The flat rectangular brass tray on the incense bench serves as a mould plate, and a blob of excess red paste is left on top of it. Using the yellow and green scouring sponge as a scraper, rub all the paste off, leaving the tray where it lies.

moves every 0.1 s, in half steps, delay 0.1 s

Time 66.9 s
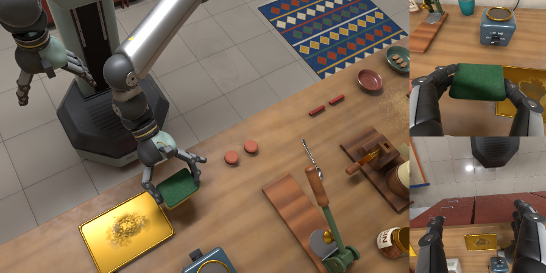C562 R432655360501600500584499554126t500425645i523574647m500574647r477574647e358574375 L505690318552564443423508437085t500554645i523455647m500451647r477402633e506619417

L544528535502460500500
L531534525500462500500
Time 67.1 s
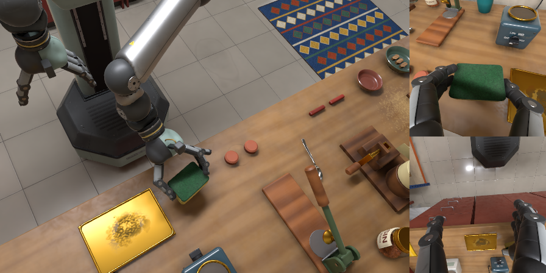C562 R432655360501600500584499554126t500425645i523574647m500574647r477574647e358574375 L511693323560564452433508426085t500554645i523455647m500451647r477402633e505622416

L520536518500466498500
L512534515500476498500
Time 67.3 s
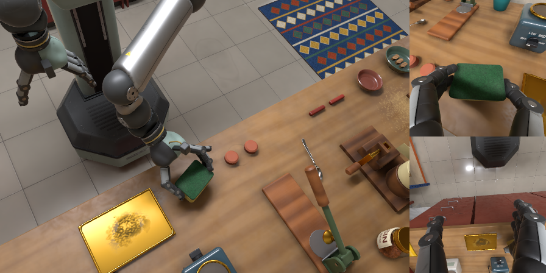C562 R432655360501600500584499554126t500425645i523574647m500574647r477574647e358574375 L514697325566564461444508418085t500554645i523455647m500451647r477402633e500626414

L507528511500486500500
L507520507500492500500
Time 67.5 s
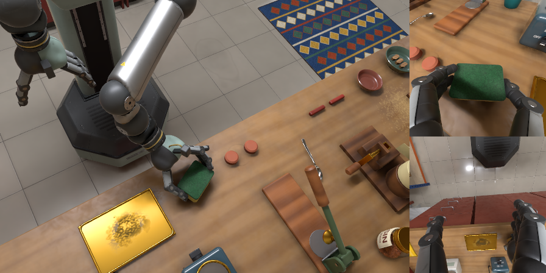C562 R431655360501600500584499553126t500425645i523574647m500574647r477574647e358574375 L515700326569564466450508414085t500554645i523455647m500451647r477402633e495630413

L505516506
hold
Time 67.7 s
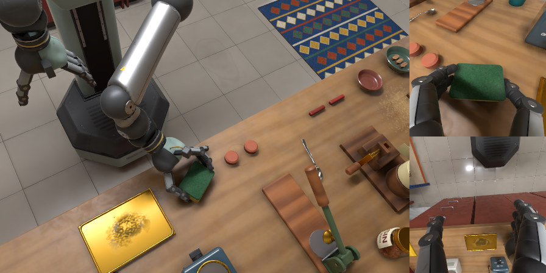C562 R432655360501600500584499554126t500425645i523574647m500574647r477574647e358574375 L515703326570564468452508413085t500554645i523455647m500451647r477402633e493632412

L500500504
hold
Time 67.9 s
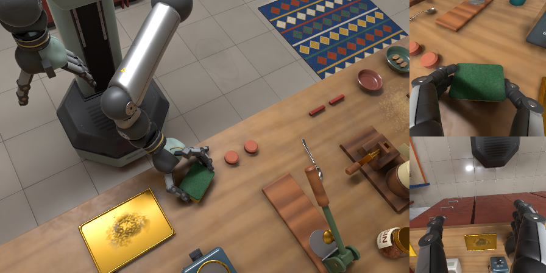C562 R432655360501600500584499554126t500425645i523574647m500574647r477574647e358574375 L515703326570564468452508413085t500554645i523455647m500451647r477402633e493633412

hold
L500486502
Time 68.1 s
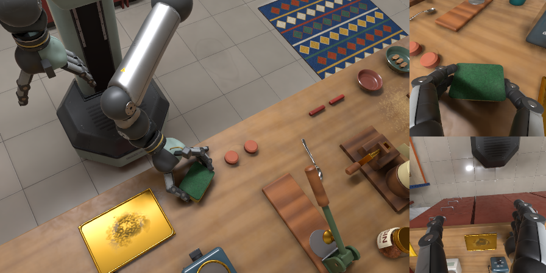C562 R432655360501600500584499554126t500425645i523574647m500574647r477574647e358574375 L515703326570564468452508413085t500554645i523455647m500451647r477402633e493633412

L496470500500502500500
L485454496500510500500
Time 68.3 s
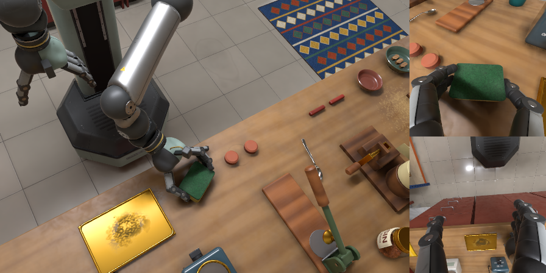C562 R432655360501600500584499554126t500425645i523574647m500574647r477574647e358574375 L515702326570564468452508413085t500554645i523455647m500451647r477402633e493632412

L475444489500518500500
L455448477500524500500
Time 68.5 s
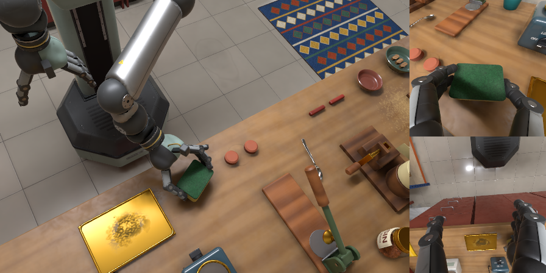C562 R432655360501600500584499554126t500425645i523574647m500574647r477574647e358574375 L513696325568564464448508415085t500554645i523455647m500451647r477402633e494629413

L435462463500530500500
L425480458500532500500
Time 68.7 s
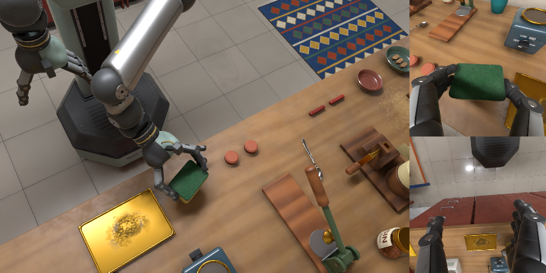C562 R432655360501600500584499554126t500425645i523574647m500574647r477574647e358574375 L507691322564564458440508421085t500554645i523455647m500451647r477402633e495625413

L420490455498532500500
L422498454498532500500
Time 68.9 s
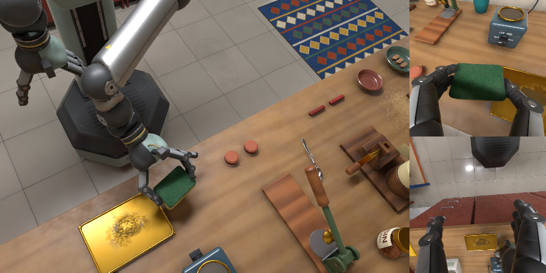C562 R432655360501600500584499554126t500425645i523574647m500574647r477574647e358574375 L499690316559564450430508429085t500554645i523455647m500451647r477402633e492623413

L427502456500532500500
L429508460500532502500e485522496
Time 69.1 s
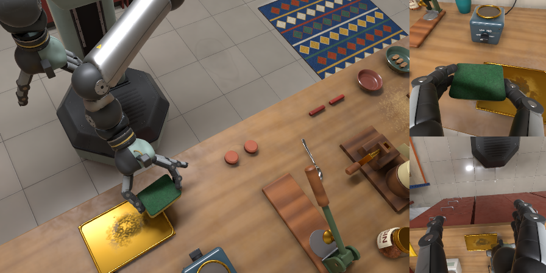C562 R432655360501600500584499554126t500425645i523574647m500574647r477574647e358574375 L490690311553564444423509437085t500554645i523455647m500451647r477402633e489623412

L437514463498532502500e500526498
L452522471498532500500
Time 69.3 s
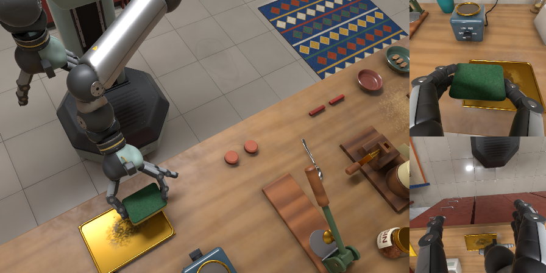C562 R432655360501600500584499554126t500425645i523574647m500574647r477574647e358574375 L482691306545564438416508447085t500554645i523455647m500451647r477402633e487625412

L464524480498532500500
L472520487498526500500
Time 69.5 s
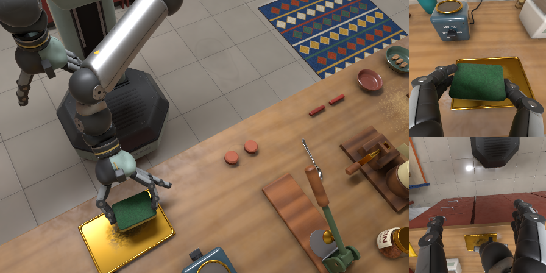C562 R432655360501600500584499554126t500425645i523574647m500574647r477574647e358574375 L477694302538564433410509457085t500554645i523455647m500451647r477402633e487627412

L483518492498518500500
L490520497500510502500
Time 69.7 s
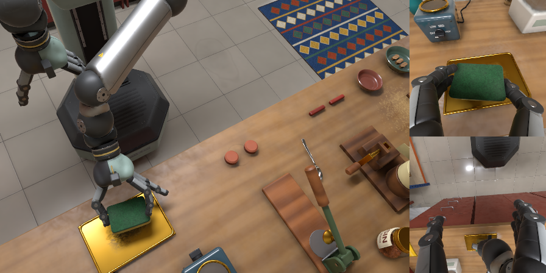C562 R432655360501600500584499554126t500425645i523574647m500574647r477574647e358574375 L474696301532564430407508465085t500554645i523455647m500451647r477402633e489628412

L498520500
L502522502
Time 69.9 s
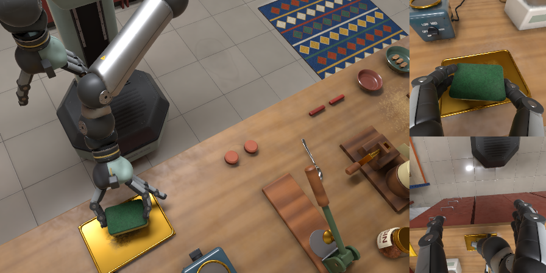C562 R432655360501600500584499554126t500425645i523574647m500574647r477574647e358574375 L473699300530564430406508468085t500554645i523455647m500451647r477402633e490629412

L500518502e500526500
L498510502e500524500
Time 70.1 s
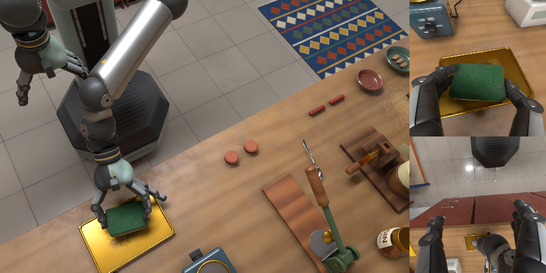C562 R432655360501600500584499554126t500425645i523574647m500574647r477574647e358574375 L473701300530564429406508468085t500554645i523455647m500451647r477402633e490630412

L496504500e492516499
L494500499e488514501
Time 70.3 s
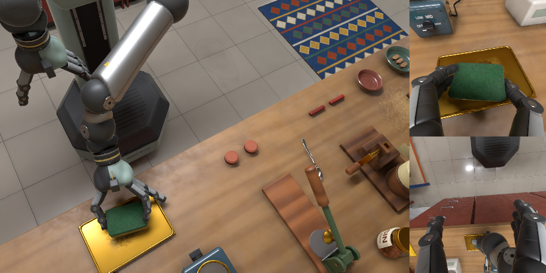C562 R432655360501600500584499554126t500425645i523574647m500574647r477574647e358574375 L473702300530564429406508467085t500554645i523455647m500451647r477402633e490633412

L492500499e486510500
L494498499
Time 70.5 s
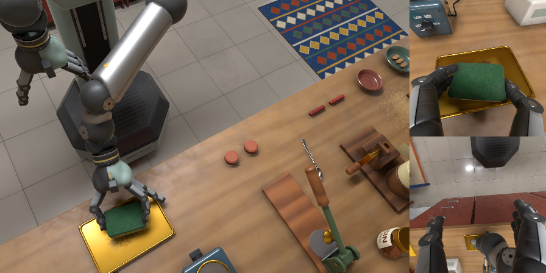C562 R432655360501600500584499554126t500425645i523574647m500574647r477574647e358574375 L472703299530564430406508467085t500553645i523455647m500451647r477402633e489634412

hold
hold
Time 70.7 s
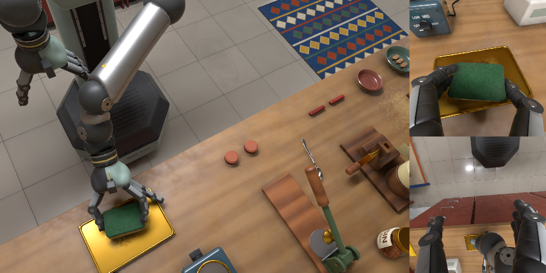C562 R432655360501600500584499554126t500425645i523574647m500574647r477574647e358574375 L472703299530564429406508468085t500553645i523455647m500451647r477402633e488634412

hold
L503484506
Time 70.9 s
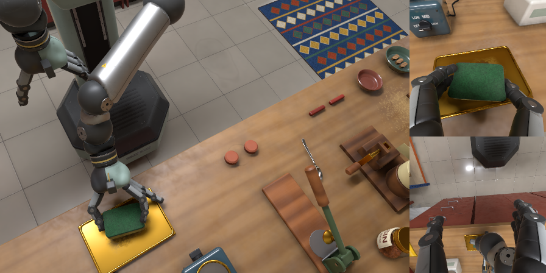C562 R432655360501600500584499554126t500425645i523574647m500574647r477574647e358574375 L472703299530564429406508468085t500553645i523455647m500451647r477402633e488634412

L507468507498498500500
L520450514498492500500
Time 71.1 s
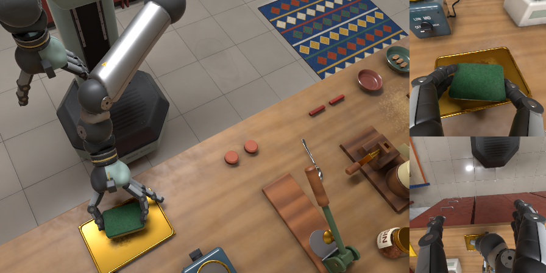C562 R432655360501600500584499554126t500425645i523574647m500574647r477574647e358574375 L472700299530564429406508467085t500554645i523455647m500451647r477402633e489633412

L533444524500484500500
L557452540500476500500
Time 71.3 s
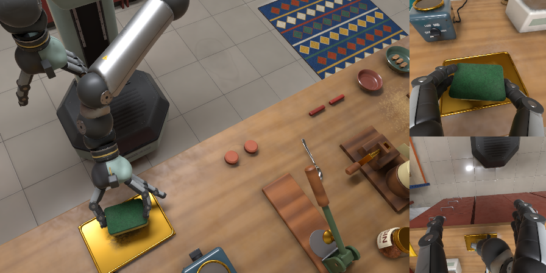C562 R432655360501600500584499554126t500425645i523574647m500574647r477574647e358574375 L475695301533564430407508464085t500554645i523455647m500451647r477402633e491630412

R500498504 L574472550502470500500
L585486555502468500500
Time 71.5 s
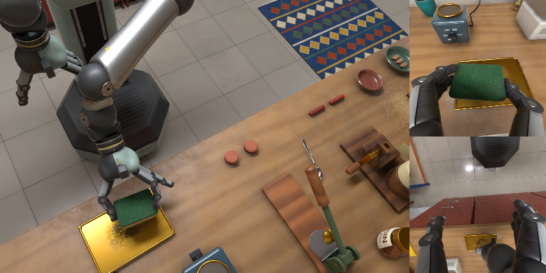C562 R432655360501600500584499554126t500425645i523574647m500574647r477574647e358574375 L481691305539564434411507455085t500554645i523455647m500451647r477402633e494627413

L587494555500466500500
L585498555500466500500
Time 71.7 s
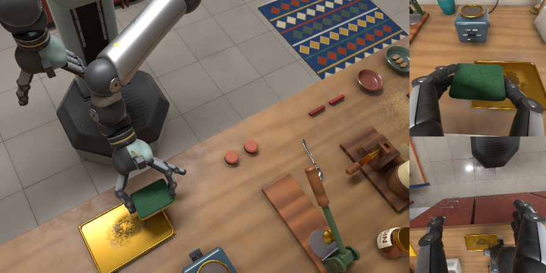C562 R432655360501600500584499554126t500425645i523574647m500574647r477574647e358574375 L491690311547564439417508444085t500554645i523455647m500451647r477402633e498626414

L578504554502466500500
L574512548502466500500
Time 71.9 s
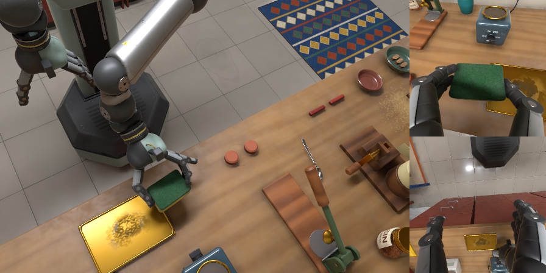C562 R432655360501600500584499554126t500425645i523574647m500574647r477574647e358574375 L500690317554564445425507435085t500554645i523455647m500451647r477402633e502626415

L563522541500466498500
L550534533500466498500
